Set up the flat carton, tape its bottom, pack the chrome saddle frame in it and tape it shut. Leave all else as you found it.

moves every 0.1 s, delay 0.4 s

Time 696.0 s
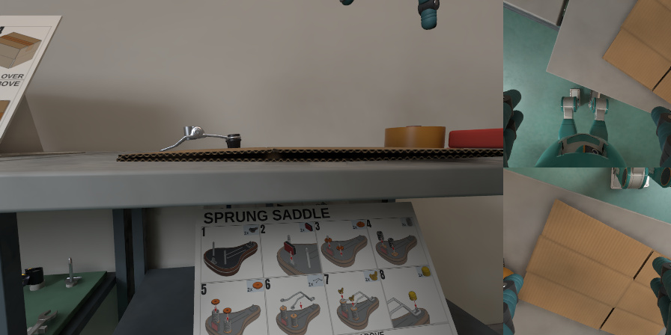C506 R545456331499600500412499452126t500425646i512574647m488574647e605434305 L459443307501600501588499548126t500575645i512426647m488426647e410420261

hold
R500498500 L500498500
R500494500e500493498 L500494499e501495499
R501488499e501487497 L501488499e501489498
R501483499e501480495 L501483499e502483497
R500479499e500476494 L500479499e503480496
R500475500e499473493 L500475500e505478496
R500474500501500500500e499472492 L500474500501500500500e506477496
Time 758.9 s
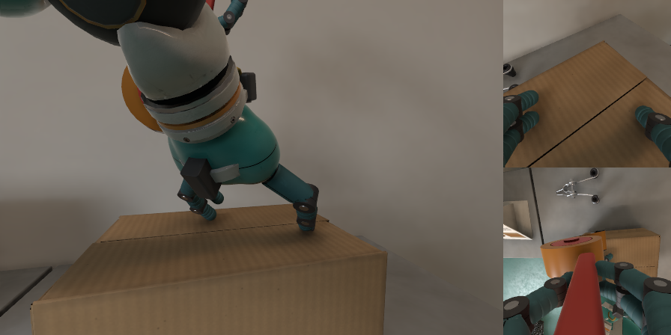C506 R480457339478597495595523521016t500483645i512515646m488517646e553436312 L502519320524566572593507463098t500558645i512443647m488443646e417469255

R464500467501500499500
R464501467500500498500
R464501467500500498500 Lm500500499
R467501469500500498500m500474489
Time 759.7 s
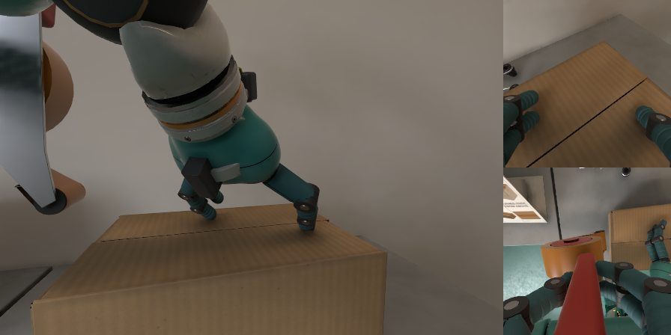C506 R449458308486599497597515521016t500483645i512515646m488517646e527432301 L502519321524566572593507463098t500558645i512443647m488443647e417469256

hold
hold
R500498502
Lt500502501
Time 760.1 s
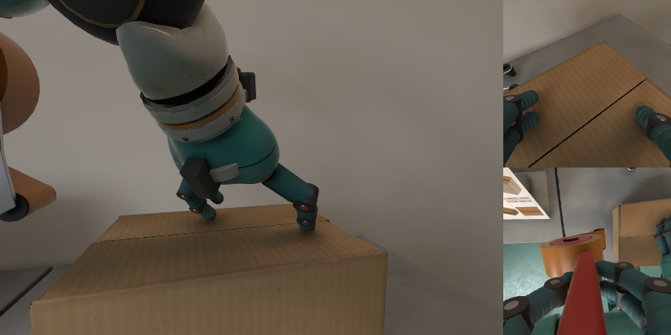C506 R445458305486599497597514521016t500483645i512515646m488517646e521431298 L502519320524566571592507463098t500558645i512443647m488443646e417469255

hold
hold
R496512496501499497500
R491525492502498494500 Lt500502500
R493533494502498494500
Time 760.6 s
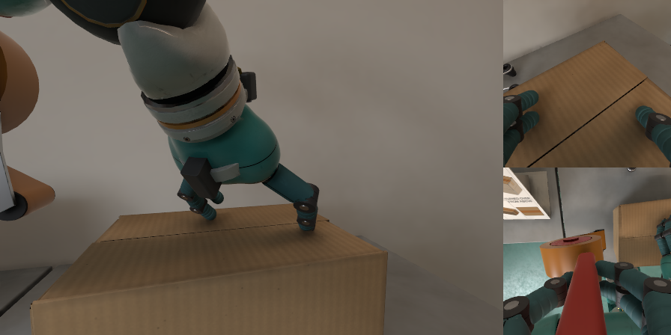C506 R445458305486599497597514521016t500483645i512515646m488517646e521431298 L502519320524566572593507463098t500558645i512443647m488443646e417469255

R499533499502499496500
R504533502501500496500 Lt500503499
R505528502501500495500
R509516503501500494500
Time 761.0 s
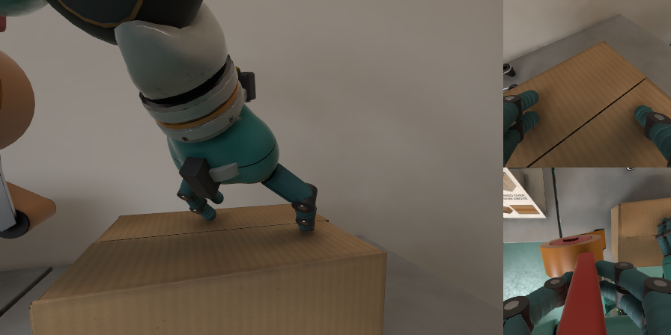C506 R443464303491600499597509523016t500483645i512515646m488517646e518433297 L502519320525566571592506462098t500558646i512443647m488442647e417469255

R512504504502500492500e498496496 Lm500501501
R515499505502500491500e497490493
R514498504502500491500e497490492
R509499504501500494500e497495495 Lt500502500
